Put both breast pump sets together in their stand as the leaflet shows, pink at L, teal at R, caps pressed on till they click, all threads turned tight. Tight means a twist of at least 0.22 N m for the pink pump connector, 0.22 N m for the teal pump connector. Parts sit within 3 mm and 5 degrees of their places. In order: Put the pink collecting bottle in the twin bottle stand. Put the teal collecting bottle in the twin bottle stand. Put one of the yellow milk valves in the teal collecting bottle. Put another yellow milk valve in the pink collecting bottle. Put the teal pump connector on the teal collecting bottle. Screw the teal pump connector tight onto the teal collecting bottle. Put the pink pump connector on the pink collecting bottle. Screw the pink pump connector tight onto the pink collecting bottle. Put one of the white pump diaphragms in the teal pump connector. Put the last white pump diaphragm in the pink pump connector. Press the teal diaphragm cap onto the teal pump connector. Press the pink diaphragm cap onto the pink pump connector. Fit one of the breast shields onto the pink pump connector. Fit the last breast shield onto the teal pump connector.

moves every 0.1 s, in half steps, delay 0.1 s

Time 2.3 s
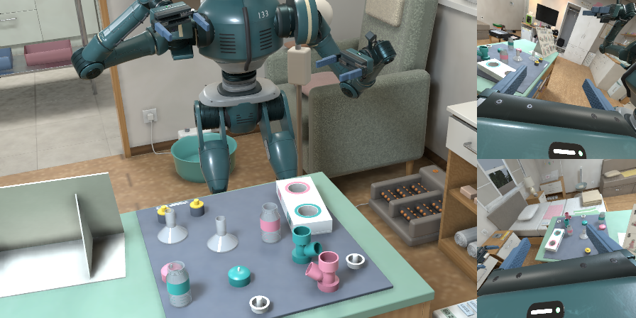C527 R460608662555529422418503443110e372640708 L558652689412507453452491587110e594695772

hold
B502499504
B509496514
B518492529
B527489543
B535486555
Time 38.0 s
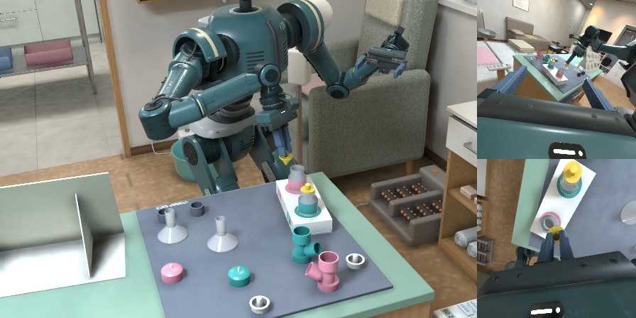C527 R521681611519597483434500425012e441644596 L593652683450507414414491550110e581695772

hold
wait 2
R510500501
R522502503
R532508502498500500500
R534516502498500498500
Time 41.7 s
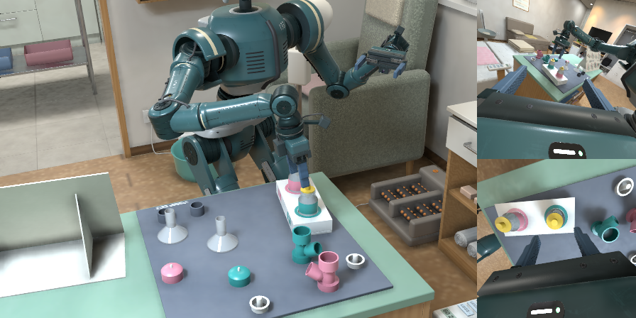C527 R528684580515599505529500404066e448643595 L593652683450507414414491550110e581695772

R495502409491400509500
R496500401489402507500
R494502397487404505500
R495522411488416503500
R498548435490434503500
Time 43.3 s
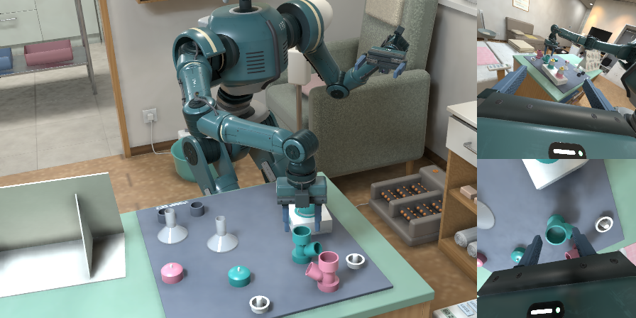C527 R525699545500600500600500495057e469643594 L593652683450507414414491550110e581695772

R500516500
hold
R500500500
hold
R500500500498500500475
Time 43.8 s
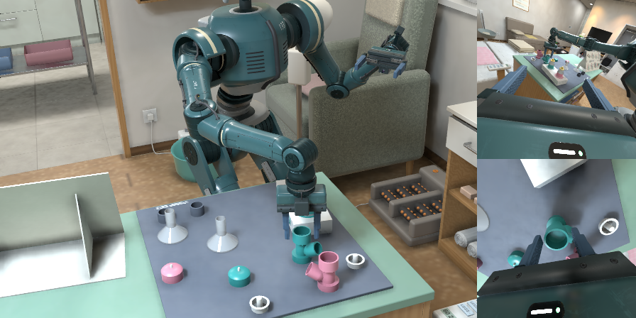C527 R525702545500600500600500495057e469645594 L593652683450507414414491550110e581695772

hold
hold
hold
hold
hold
R502486502 L492504485500500500460
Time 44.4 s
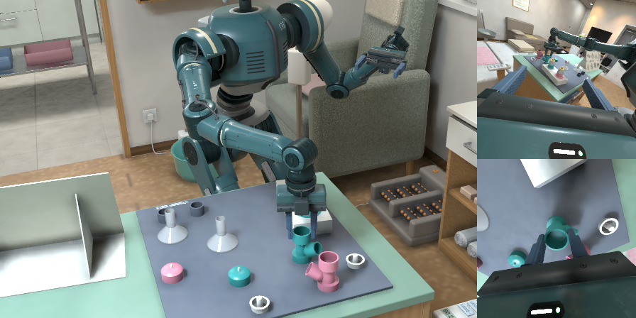C527 R525702545500600499600500495043e468645594 L593652683450507414414491550110e581695772

R503468508500494498500 L482510466500502498460
R509448525500474498500 L465518437502504496460
R517436544500454500500 L452526414505506495468
R521430559500432502500 L444532401505510495500
R522426565500416500500 L440534394505512493500e512508421
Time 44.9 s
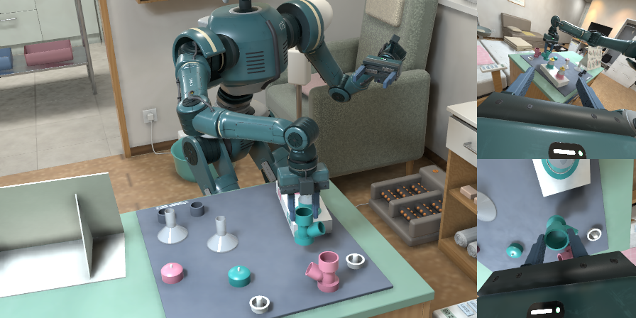C527 R527693550501600499599499512043e465641594 L586655670447510415415492552082e583696766

R522426565500408500500 L439534392505512491500e509506410
R520426565500410500500 L439534392507512491500e507500406
R522428565500424500500 L439536392507514489500e506494404
R519438557500444500500e506466499 L440536394507516489500e502490402
R515468542502468500500e504472500 L439536392507516489500e498484397
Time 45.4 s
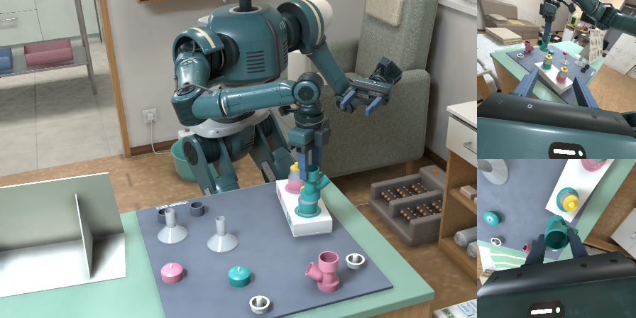C527 R533672569501600499559500581043e463634593 L569665639437519424423496563068e585697743

R509498525502488500500e500486500 L440536392510516487500e494478399
R505508511 L440536392510514487500e488472398
L439536392507514489500e480466397
L440534394507514489500e474460400
L440536394507514489500
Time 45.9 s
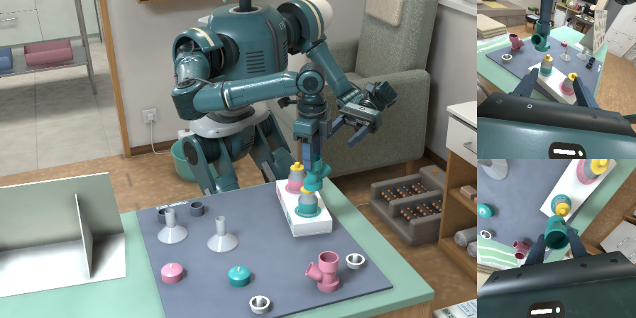C527 R535670574501600500551500586043e463630593 L553674611430531436433499574068e583690716

L442540394507512491500
L445550403505510493500
L463574435503508492500
L480596465503506494500
L486580482502502496500
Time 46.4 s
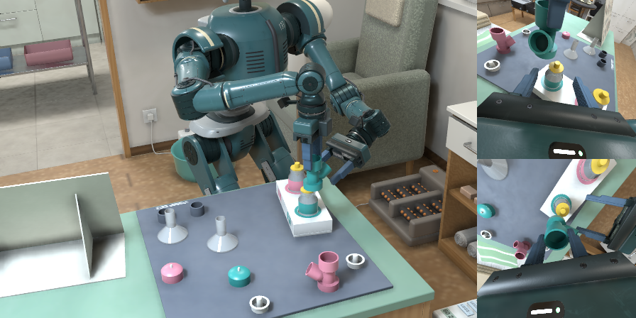C527 R535670573501600500551500586043e463630593 L540686589426539445441500581068e574677693

L482548486
L487520490
L496508498
hold
hold
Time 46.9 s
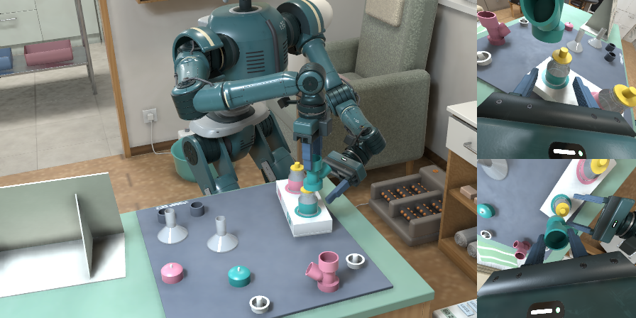C527 R535670573501600500551500586043e463630593 L537698585426541446442500581068e570676690

hold
R497500512 L487506492
R493502521 L474512485
R494502517500500502500 L477508487e493488487
Le517488496
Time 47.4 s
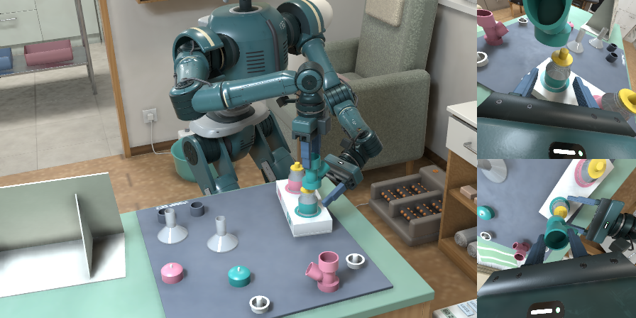C527 R534670576501600499551500586043e462631593 L534700584426541447442500581068e568675688

Le530484500
L502500500e531482498
Le529480497
L502498500e529478495
Le527476495
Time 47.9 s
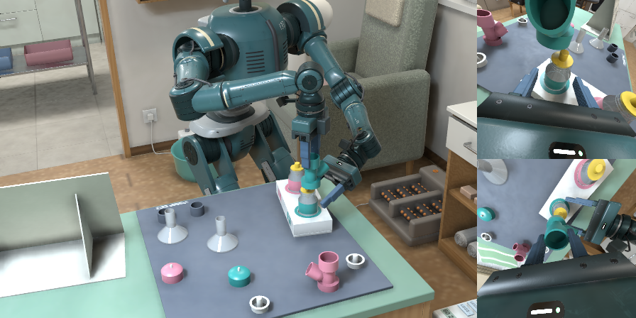C527 R534670576500600499551500586043e462631593 L533700583426541447442500581068e574671688

Le523476495
L500500500e519476494
R497500506 L497502496500500500494e509478491
R493506523 L485508488e486486484
R490514533 L474512485
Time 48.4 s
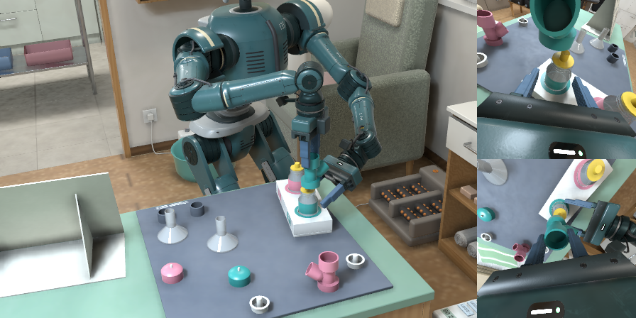C527 R534670577500600499551501586043e462631593 L533700583426541447442500581062e579665686

R493526523 L470514482
R497530508 L480512485
R500524500 L489506493
R500516500
R502514500
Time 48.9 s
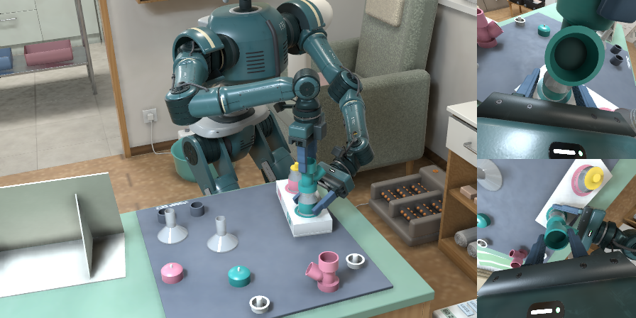C527 R533676581500600500551500586043e459633593 L528703579426541447442500581062e571663682

R502514500
hold
L500502498500500500483
hold
hold
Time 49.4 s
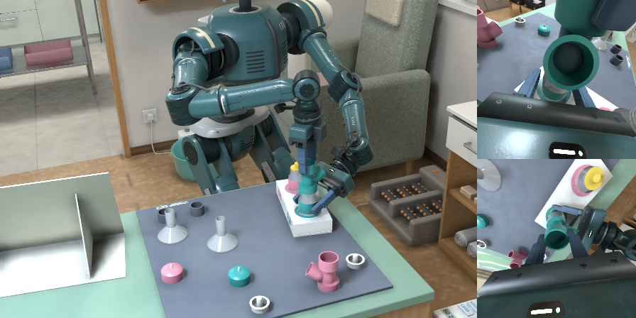C527 R533677582500600500551500586043e459634593 L528703580426541447442500581060e571664682

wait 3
R500506500 L502500498500500500496
R500500500
R500494500
R500490500
hold
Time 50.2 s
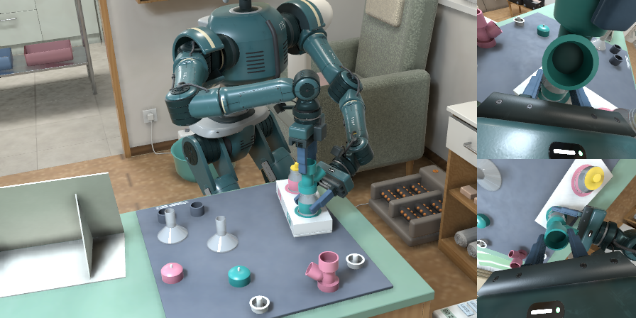C527 R533677582500600500551500586043e459634593 L528703580425541447442500582049e571664682

R500498502
R500506502
R500510500
R500512500
R500516500 L502502500500500500500
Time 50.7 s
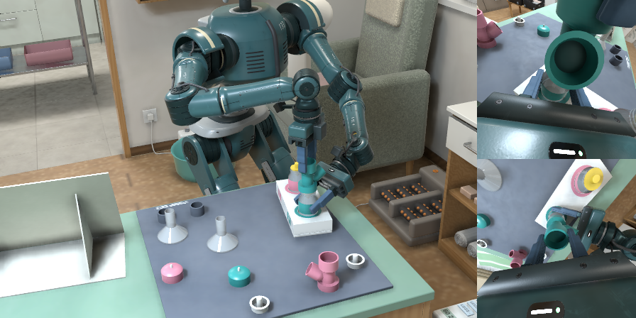C527 R532676582500600500551500586043e459634593 L528703580426541447442500581049e571664682

hold
hold
hold
R500508500
R500502500
R502496498
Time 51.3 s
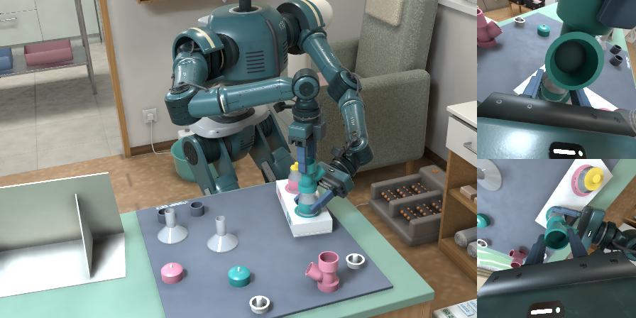C527 R532676582500600499551501586043e459634593 L528703580426541447442500581049e571663682

R502494498
R500498498
R500508500
R500514500
R500516500
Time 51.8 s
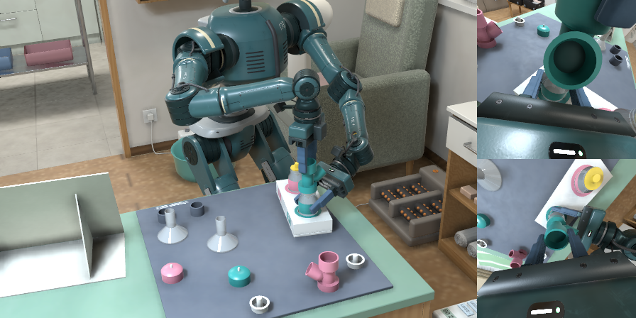C527 R533676582500600500551500586043e459634593 L528703580425540447442500581049e571664682

hold
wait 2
R500504498
R500496498
R502492498
R502492500
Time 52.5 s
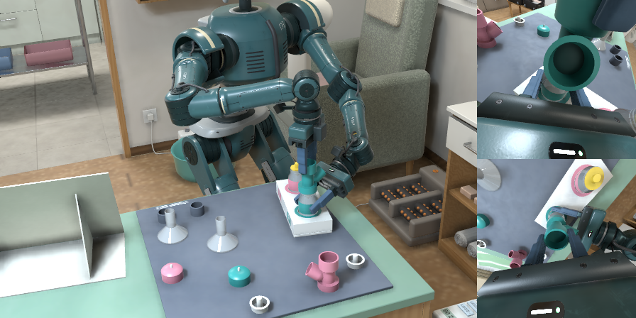C527 R533677582500600500551500586043e459634593 L528703580425541447442500581049e571664682

R502498500
R500506498
R500514498
R500516500
R500512500
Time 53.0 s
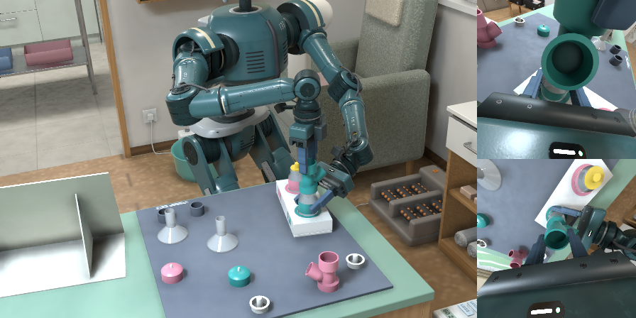C527 R533677582500600500551500586043e459634593 L528703580425541447442500581049e571664682

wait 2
R500506500
R500500500
R502500500
hold
R502502500
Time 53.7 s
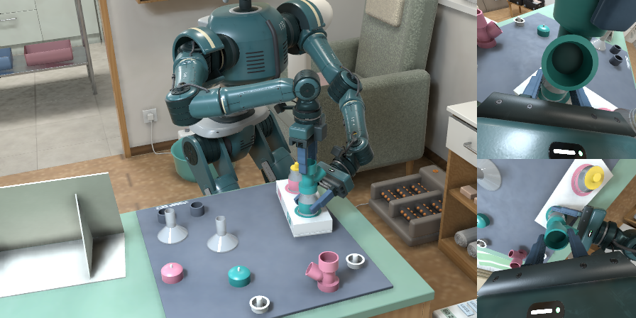C527 R533677582500600500551500586043e459634593 L528703580425540447442500581049e571664682

R500504500
R500508500
R500508500
R500506500
hold
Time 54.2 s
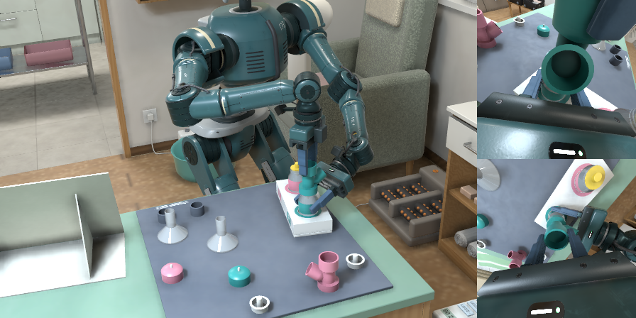C527 R533678582500600500551500586043e459634593 L528703580425541447442500581049e571664682

hold
R502504500500522500500
R502504500500548500500
R502504500500578500500
R500504500502602500500
R500504498502616500500
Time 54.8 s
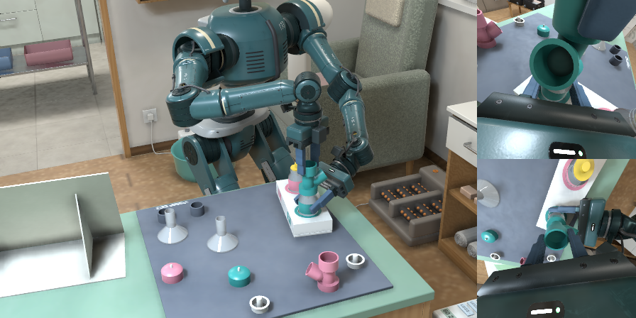C527 R533678582500600499575501566043e460635593 L528703580425540447442500582049e571664682

R500504500500618500500
R500504500500620500500
R500504498502620500500
R500504498502618500500e498496500
R500504500500620500500
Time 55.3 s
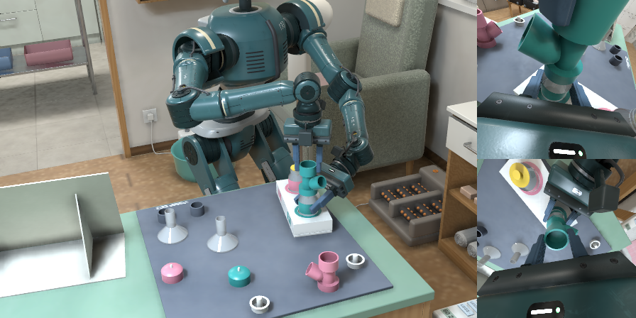C527 R533678582500600500594500467043e460636593 L528703580425541447442499581049e571663682

R500504500500620500500
R500504498502618500500
R500504498502618500500
R500504500500616500500
R500504500500620500500
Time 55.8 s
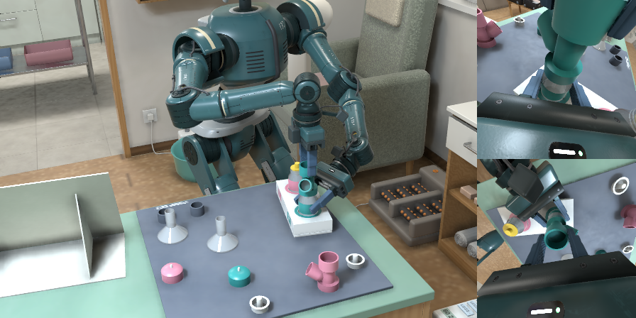C527 R533678582500600500515500401043e459636593 L528703580425541447442499581049e571663682

R500504500500620500500
R500502500500618500500
R500502500500618500500
R500502500500616500500
R500502500500616500500
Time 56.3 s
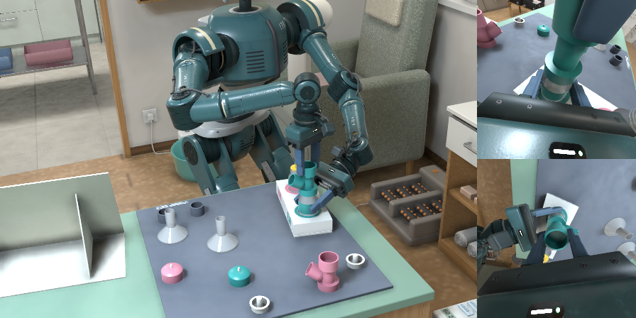C527 R533679582500600499420499441043e460637593 L528703580425540447442500582049e571663682

R500502500500618500500
R500502500500618500500
R500502500500616500500
R500502500500616500500
R500502500500616500500e498498500
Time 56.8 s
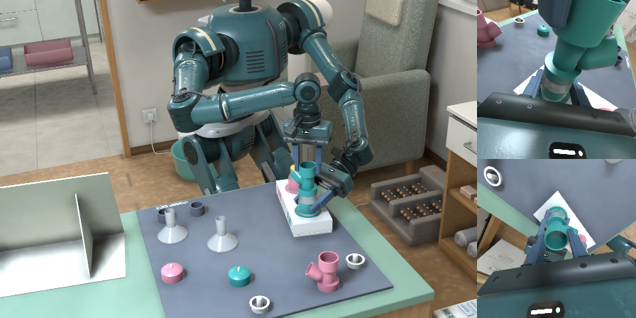C527 R533679582500600499409500542043e460639593 L528703580425540447442500582049e571663682

R500502500500612500500
R500502500500590500500
R500502500500562500500
R500502500500532500500
R500502500500512500513
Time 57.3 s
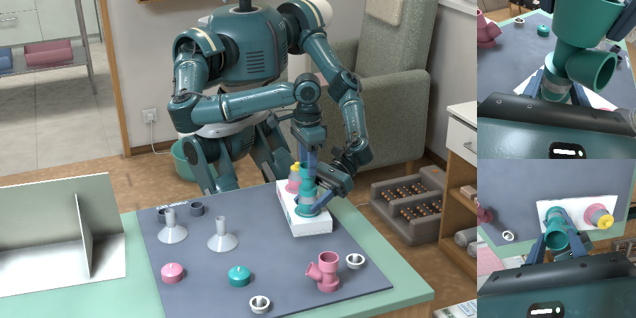C527 R533679582500600499470501595043e460639593 L528703580425540447442500582049e571664682

hold
hold
hold
R500500500500496500500
R500496500500478500500
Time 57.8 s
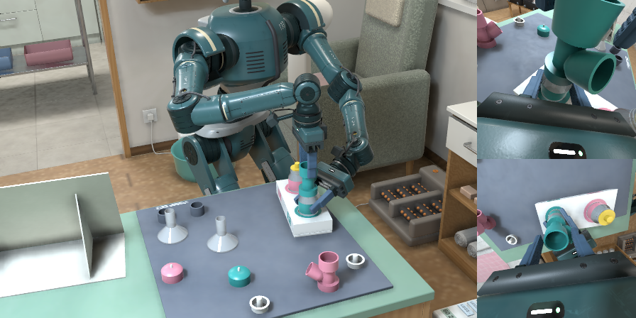C527 R533679582500600499480501598056e460639593 L528703580425540447442500581049e571664682

R500494498500454500500
R500496498500422500500
R500500500500396500500
R500500500500384500500
R500500498500382500500
